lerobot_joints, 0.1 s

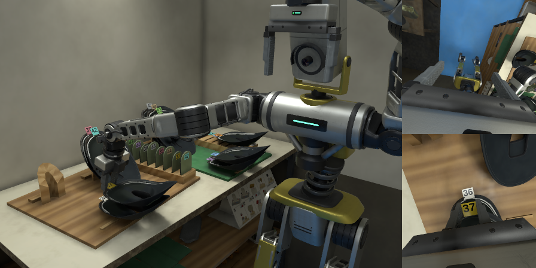R joints 94 -4 106 91 87 59 -3, 393 -551 89, 3 -27 -96, -99 -11 0, 31. L joints 157 6 -131 55 158 -111 37, 395 84 531, 0 0 -100, 0 -100 0, 110. Torso joints 458. Base. Camera 1032 366 628, -74 -60 -31, -63 78 1
{"right_j1.pos": 94.0, "right_j2.pos": -4.1, "right_j3.pos": 106.0, "right_j4.pos": 91.1, "right_j5.pos": 86.7, "right_j6.pos": 58.7, "right_j7.pos": -2.7, "right_grip.pos": 28, "left_j1.pos": 156.6, "left_j2.pos": 5.5, "left_j3.pos": -131.3, "left_j4.pos": 55.4, "left_j5.pos": 157.6, "left_j6.pos": -110.9, "left_j7.pos": 37.0, "left_grip.pos": 100, "t1.pos": 458.1, "forward.pos": 0.0, "left.pos": 0.0, "turn_left.pos": 0.0}

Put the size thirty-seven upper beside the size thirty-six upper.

{"right_j1.pos": 93.1, "right_j2.pos": -3.3, "right_j3.pos": 106.5, "right_j4.pos": 90.2, "right_j5.pos": 87.6, "right_j6.pos": 58.1, "right_j7.pos": -2.9, "right_grip.pos": 1, "left_j1.pos": 156.6, "left_j2.pos": 5.5, "left_j3.pos": -131.3, "left_j4.pos": 55.4, "left_j5.pos": 157.6, "left_j6.pos": -110.9, "left_j7.pos": 37.0, "left_grip.pos": 100, "t1.pos": 458.2, "forward.pos": -0.1, "left.pos": 0.0, "turn_left.pos": 0.0}
